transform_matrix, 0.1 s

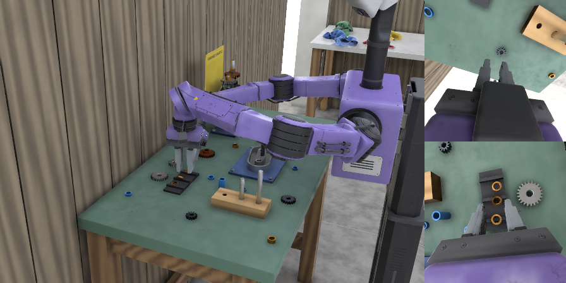R 602 145 56, 5 60 -80, 100 -9 -1, 38. L 530 341 153, 0 0 -100, -99 -10 0, 21. Base. Camera 96 1508 807, 26 -87 -42, -95 -30 2
right matrix: 0.075 0.996 0.050 0.602 0.795 -0.091 0.600 0.145 0.602 -0.005 -0.798 0.056; gripper: 0.038
left matrix: 0.101 -0.995 0.000 0.530 -0.995 -0.101 -0.002 0.341 0.002 0.000 -1.000 0.153; gripper: 0.021
base: 0.000 0.000 0.000

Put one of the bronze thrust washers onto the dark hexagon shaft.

right matrix: 0.078 0.995 0.063 0.605 0.785 -0.100 0.612 0.146 0.615 0.002 -0.788 0.055
left matrix: 0.103 -0.995 -0.002 0.530 -0.995 -0.103 -0.002 0.341 0.002 0.002 -1.000 0.153
